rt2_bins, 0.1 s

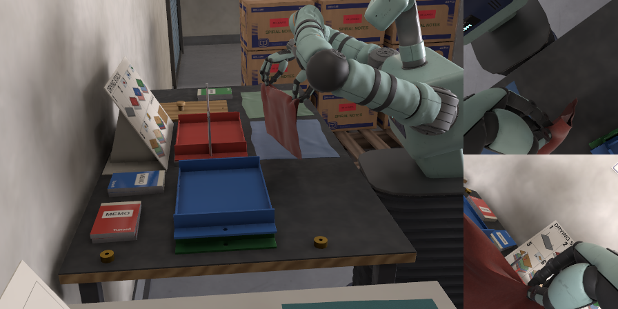R 488 -95 1046, 33 12 -94, 88 32 35, 0, tips 14 38 103, 17 47 106, 2 43 103. L 427 69 1046, 61 22 -77, 72 26 64, 0, tips 14 -43 100, 20 -50 105, 4 -47 104. Base. Camera 532 1389 1444, 5 -92 -39, -100 -4 -3

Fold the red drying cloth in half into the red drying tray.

0 129 127 128 128 128 128 255 128 128 128 128 128 128 128 128 128 129 127 128 128 128 128 255 128 128 128 128 128 128 128 128 128 147 121 119
